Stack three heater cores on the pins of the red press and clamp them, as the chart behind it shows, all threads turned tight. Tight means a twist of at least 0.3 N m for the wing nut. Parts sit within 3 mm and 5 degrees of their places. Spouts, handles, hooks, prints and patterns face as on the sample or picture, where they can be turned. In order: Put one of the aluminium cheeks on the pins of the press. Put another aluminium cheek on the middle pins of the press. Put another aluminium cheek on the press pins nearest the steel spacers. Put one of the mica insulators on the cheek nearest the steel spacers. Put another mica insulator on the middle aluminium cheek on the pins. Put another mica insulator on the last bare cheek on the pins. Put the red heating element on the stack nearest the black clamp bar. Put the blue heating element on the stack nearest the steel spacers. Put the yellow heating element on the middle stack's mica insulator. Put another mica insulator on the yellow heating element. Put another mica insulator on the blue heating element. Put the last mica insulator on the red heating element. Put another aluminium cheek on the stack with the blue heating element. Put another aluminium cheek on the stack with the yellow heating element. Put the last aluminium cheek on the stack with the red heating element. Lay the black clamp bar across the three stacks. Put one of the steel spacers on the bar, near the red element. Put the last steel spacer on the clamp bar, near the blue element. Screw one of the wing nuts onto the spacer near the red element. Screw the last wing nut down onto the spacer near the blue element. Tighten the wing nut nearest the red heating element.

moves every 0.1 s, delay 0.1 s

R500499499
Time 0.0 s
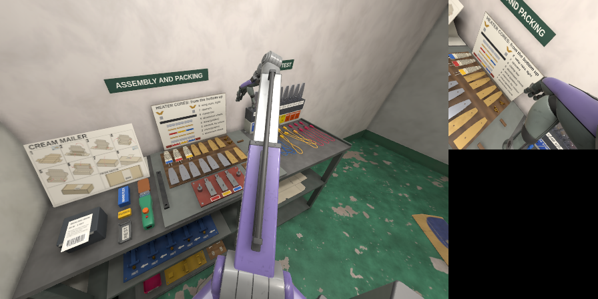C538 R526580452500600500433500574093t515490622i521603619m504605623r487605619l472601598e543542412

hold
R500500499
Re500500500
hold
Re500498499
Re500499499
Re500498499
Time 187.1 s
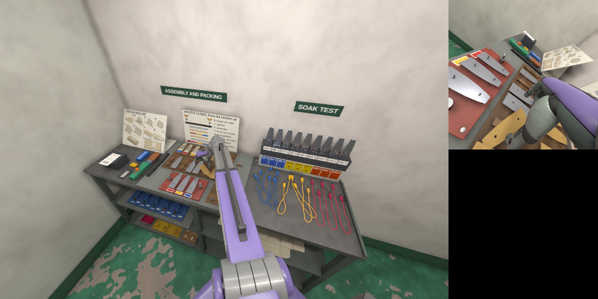C538 R464678434500600501408500539050t515500622i515594621m506536587r492531578l482533570e495626401

R502500500503520498500t500510487i500490487
R502500500503521498500t501509489i502490486
R501501500503521497500t501506494i502490491
R501501500504521497500t501506497i501496496
R501501501504521496500t500505497i500497498
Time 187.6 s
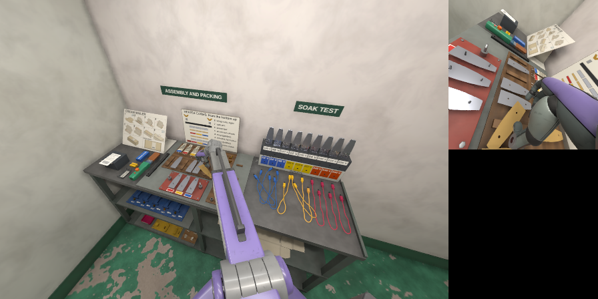C538 R465678434504600503426500567027t516516608i516578607m506536587r492531578l482533570e491627392

R501501501504521496500t500501499i500497499
R501502501503521495500t500504499i501493498m500499497r500499497l501499499
R501503500503521495500t500501500i500499500m500500499r499500500l501500500
R502503500503521494500t500501499m500500501
R501503500503520494500r500501501
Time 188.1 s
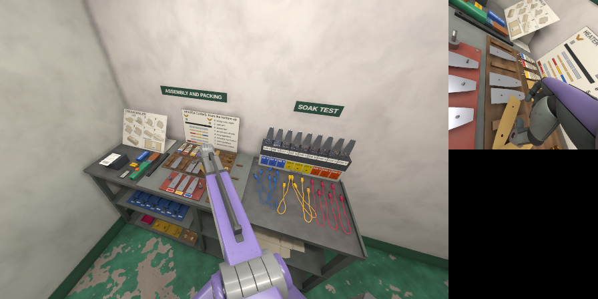C538 R466680435512599506454500589018t516521606i517572604m506536585r491531577l482532570e483628385

R501503501502520493500l500500501
R501504501502521493500i500501500
R501504501501521493500
R502504500501520493500
R501504500500520492500
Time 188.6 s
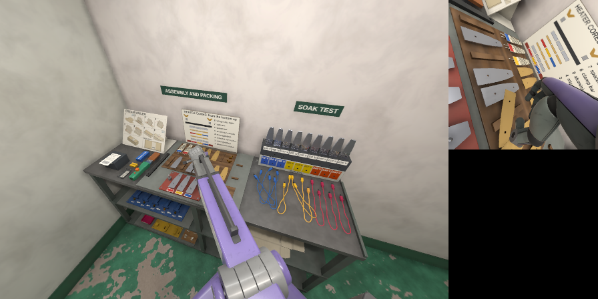C538 R467681435525597503486501599019t516521605i517575605m506536587r491532579l482532570e471630383

R501505501500520492500
R501505501499521492500
R501505501499520492500
R501505501498520492500
R501506501498520492500
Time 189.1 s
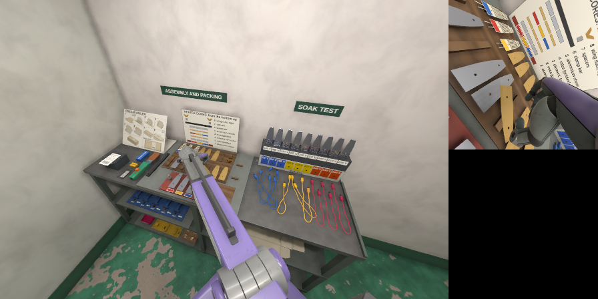C538 R468684435536593492520501598019t516521605i517575605m506536587r491532579l482532570e459633389

R501506501497520492500
R501507501496519492500
R501507501495519492500
R501507501495520492500
R501507501495520493500
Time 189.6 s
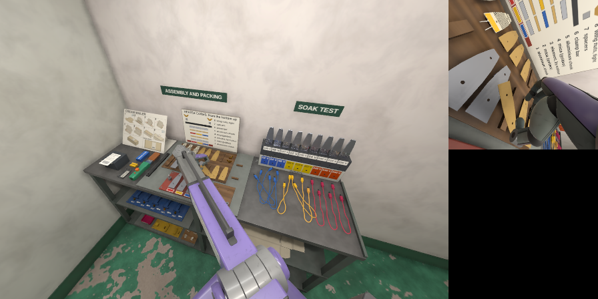C538 R468687435542587474551501586019t516521605i517575605m506536587r491532579l482532570e448638400

R501507501494519493500
R502507501494518494500
R502506501494516495500
R501504501495513496500
R501503501496508497500
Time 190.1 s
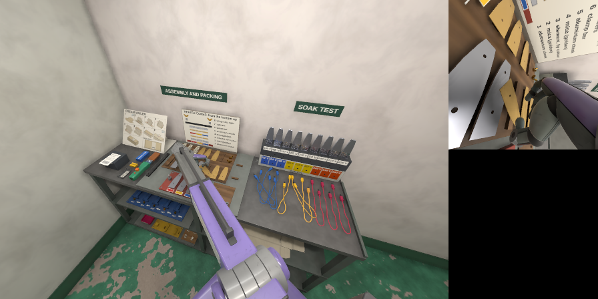C538 R469691435540579454575501566019t516521605i517575605m506536587r491532579l482532570e441644415

R501501500498504499500
hold
hold
R500499499500500500500
hold
